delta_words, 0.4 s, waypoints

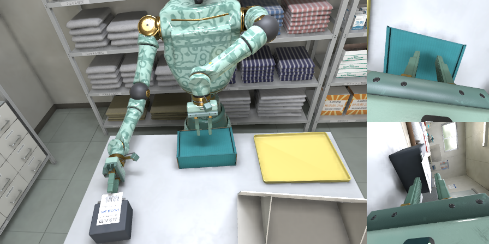R -348 750 490, 8 4 -100, 0 -100 -4, 30. L 4 669 683, 0 95 -30, -100 0 1, 35. Base. Camera 827, -8 66 74, 99 11 0

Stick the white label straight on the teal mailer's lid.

R near 4 tipaway 0 L right 0 B500500500
